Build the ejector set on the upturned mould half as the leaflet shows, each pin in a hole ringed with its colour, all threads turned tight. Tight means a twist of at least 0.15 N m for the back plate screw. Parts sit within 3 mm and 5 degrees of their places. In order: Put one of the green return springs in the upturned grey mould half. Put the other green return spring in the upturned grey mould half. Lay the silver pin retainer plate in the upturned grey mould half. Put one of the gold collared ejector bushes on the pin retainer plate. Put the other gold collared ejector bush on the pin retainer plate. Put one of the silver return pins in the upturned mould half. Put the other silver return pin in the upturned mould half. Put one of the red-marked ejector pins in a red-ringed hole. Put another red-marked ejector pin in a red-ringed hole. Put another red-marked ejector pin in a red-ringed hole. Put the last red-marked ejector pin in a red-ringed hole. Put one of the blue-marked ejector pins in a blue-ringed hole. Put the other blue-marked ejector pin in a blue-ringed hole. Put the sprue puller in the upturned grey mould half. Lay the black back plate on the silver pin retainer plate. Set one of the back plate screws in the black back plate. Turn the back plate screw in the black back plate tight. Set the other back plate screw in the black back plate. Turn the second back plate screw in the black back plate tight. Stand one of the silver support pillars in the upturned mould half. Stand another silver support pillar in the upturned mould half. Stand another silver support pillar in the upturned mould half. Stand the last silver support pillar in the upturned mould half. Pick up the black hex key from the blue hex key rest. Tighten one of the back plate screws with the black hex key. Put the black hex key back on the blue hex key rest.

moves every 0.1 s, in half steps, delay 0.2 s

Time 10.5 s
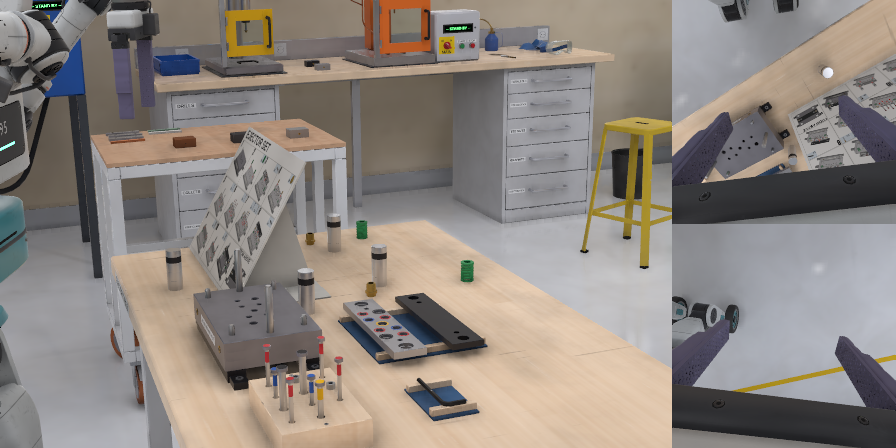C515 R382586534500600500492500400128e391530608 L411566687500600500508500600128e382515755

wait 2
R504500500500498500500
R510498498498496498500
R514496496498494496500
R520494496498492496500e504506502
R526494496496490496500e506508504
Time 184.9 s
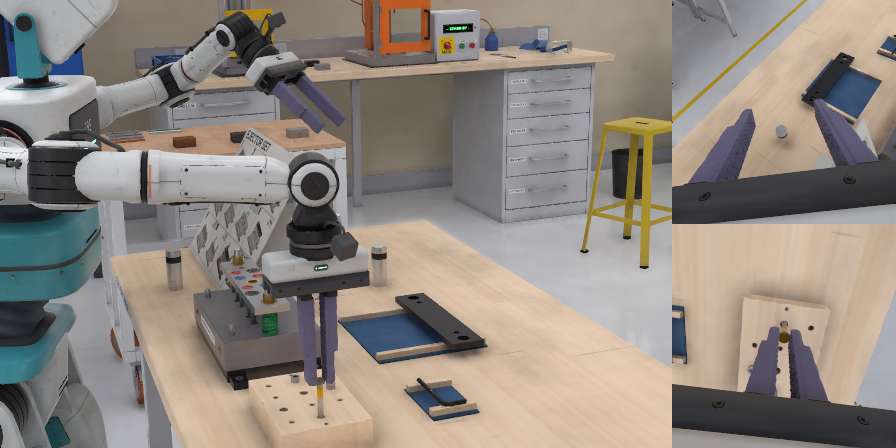C515 R491634553501600500405501468013e416563549 L496579719568564464453500412072e408568796

R494426522
R487426542e496464506
R479436564
R473450580
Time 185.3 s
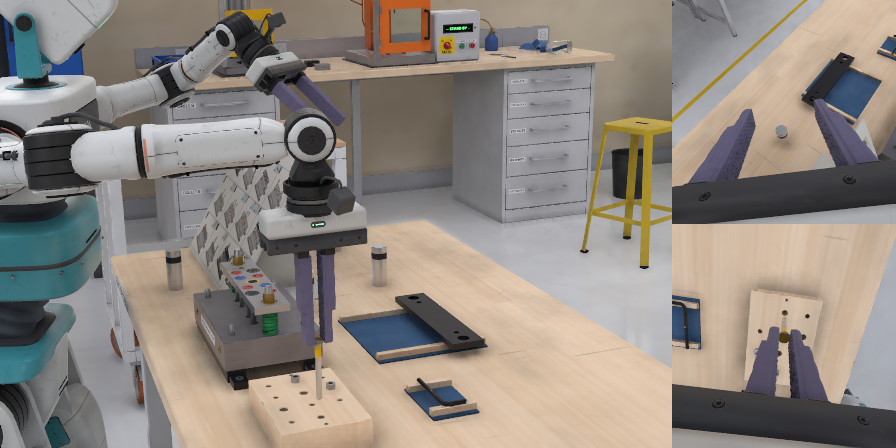C515 R490619555501600500405501468013e415558549 L496579718568564464453500412072e408568796

R470458589
R470458591
R470460591
R470464593
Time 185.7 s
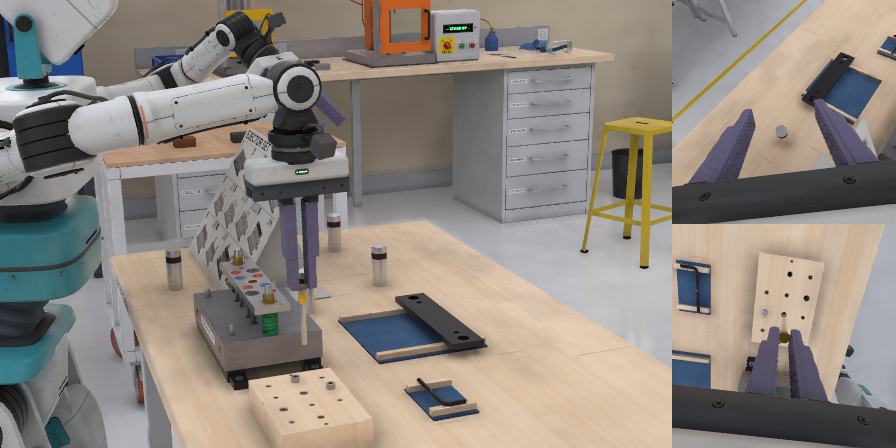C515 R485607572501600499405501468013e413552550 L496579719568564464453500412072e408568796

R470470593e512474520
R470474595e514472524
R468480595e516476526
R468486597e519478530
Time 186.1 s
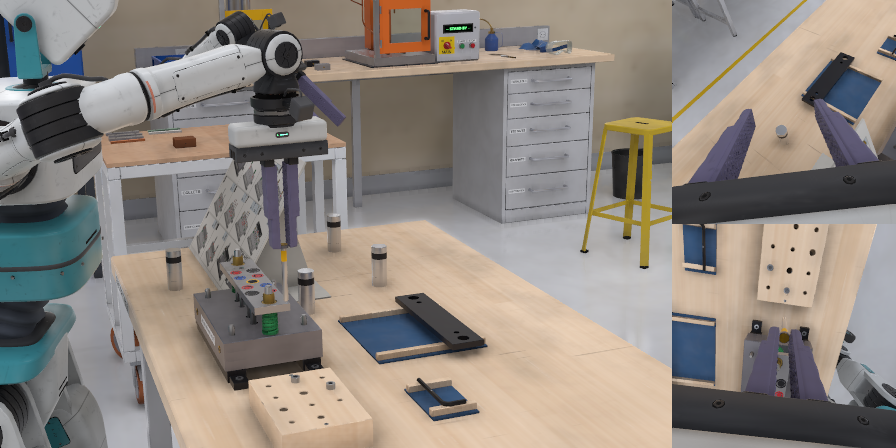C515 R477598595501600499405501468013e416545554 L496579719568564464453500412072e408568796

R470492597e523478534
R470496599e525478538
R468500599e527480544
R468506595e527484546
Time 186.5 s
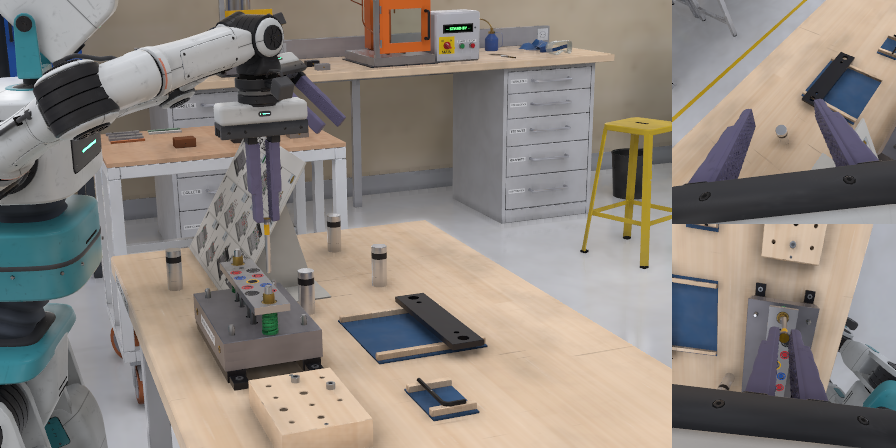C515 R470596616501600499405500468013e421540562 L496579719568564464453500412072e408568796

R473528580e525494538
R479550562e525506528
R489554534e516514512
R496544512e508514500
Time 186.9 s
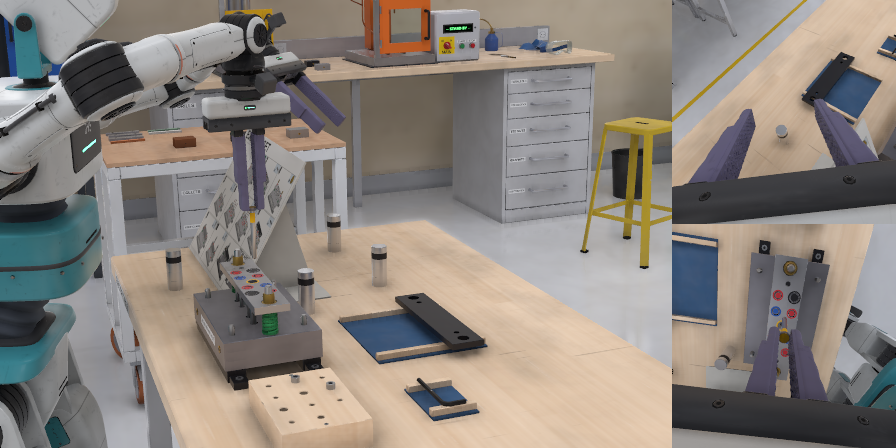C515 R463598634501600499405500468013e425538570 L496579719568564464453500412072e408568796

R500524500
hold
hold
hold
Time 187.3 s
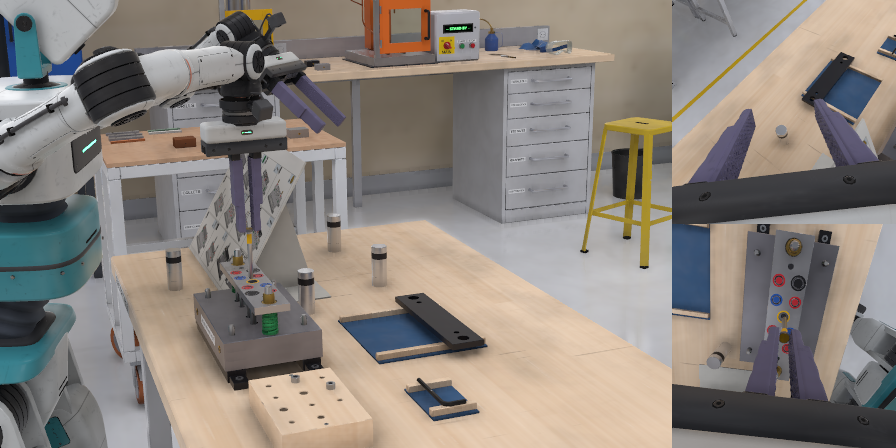C515 R462608639500600500405500468013e428540571 L496579719568564464453500412072e408568796

R504498500
R506500500
R502510500
R500518500
R500520498
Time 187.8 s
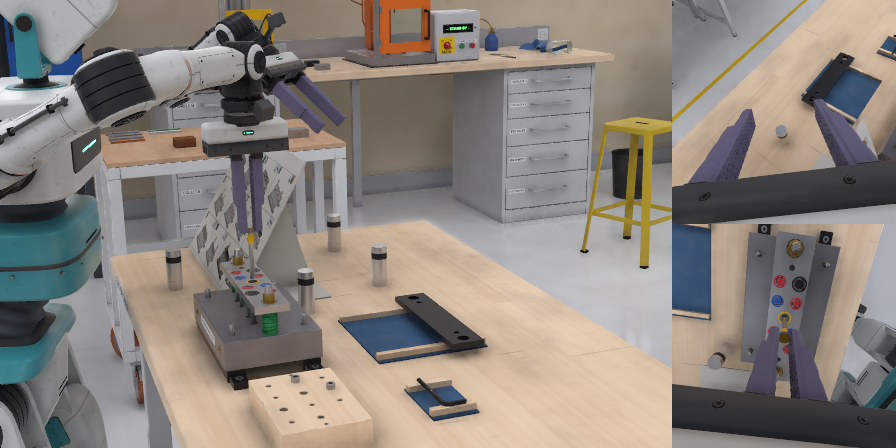C515 R463608639500600500405500468013e428541571 L496579719568564464453500412072e408568796

R500522498
R500530500
R500538500
R500540500
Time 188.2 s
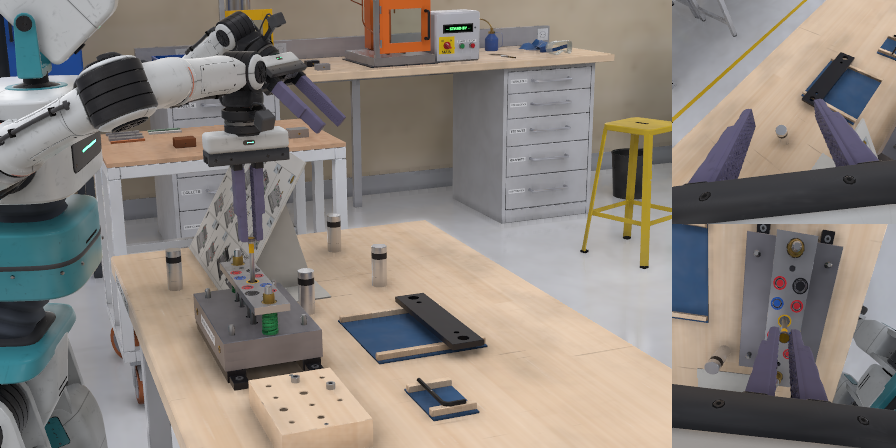C515 R462612638500600500405500468013e429542571 L496579719568564464453500412072e408568796

R500538500
R500536500
R500536500
R500532500
